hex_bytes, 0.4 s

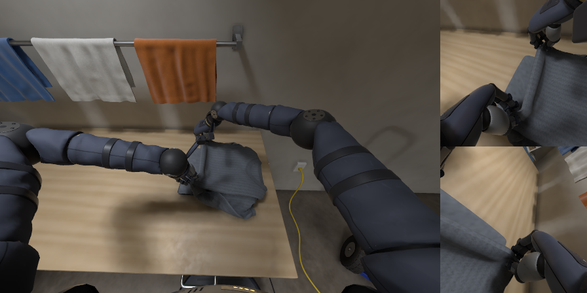R -71 504 529, 16 96 21, -96 11 24, 2, tips 19 43 122, 21 62 125, 4 58 125, -12 54 121, -28 55 110. L -96 504 316, 42 91 0, 65 -30 -70, 1, tips 15 -42 124, 25 -57 126, 4 -59 125, -12 -53 122, -27 -53 110. Base. Head 0 46. Camera 1424, 0 72 70, 100 0 0

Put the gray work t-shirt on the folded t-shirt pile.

86A9748DF84E779817FFF8008008008008008008008008008008008008008008006F46B68787B3845800FFF800800800800800800800800800800800800800800800800800800800800
